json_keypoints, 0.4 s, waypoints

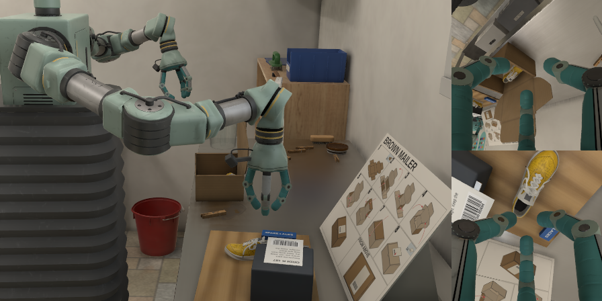R 553 -339 1016, -1 -2 -100, 19 98 -2, 28, tips 0 -22 147, 19 11 147, -19 11 147. L 361 369 1126, 24 -25 -94, 30 94 -17, 46, tips 0 31 147, 27 -15 146, -27 -16 147. Base. Camera 370 -1429 1487, 8 95 -30, 100 -8 2
{"right": {"points": [553.8, -336.5, 1135.5, 548.5, -362.8, 1016.1, 557.8, -315.3, 1015.0], "thumb": [0.0, -22.1, 146.6], "index": [19.4, 11.2, 146.7], "middle": [-19.4, 10.8, 146.7]}, "left": {"points": [331.8, 398.5, 1238.5, 370.7, 399.7, 1120.3, 350.7, 338.0, 1131.4], "thumb": [0.0, 30.8, 146.8], "index": [26.9, -15.2, 146.3], "middle": [-26.7, -15.6, 146.7]}, "base": [0.0, 0.0, 0.000]}

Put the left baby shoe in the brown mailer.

{"right": {"points": [574.4, -325.4, 1119.0, 569.2, -350.9, 999.4, 578.1, -303.3, 998.6], "index": [19.5, 10.6, 146.0], "middle": [-19.4, 10.8, 146.8]}, "left": {"points": [331.5, 398.3, 1238.6, 370.2, 399.3, 1120.4, 350.3, 338.0, 1131.5], "thumb": [0.0, 30.9, 146.7], "index": [27.1, -15.1, 146.2], "middle": [-26.4, -15.5, 146.7]}, "base": [0.0, 0.1, 0.000]}
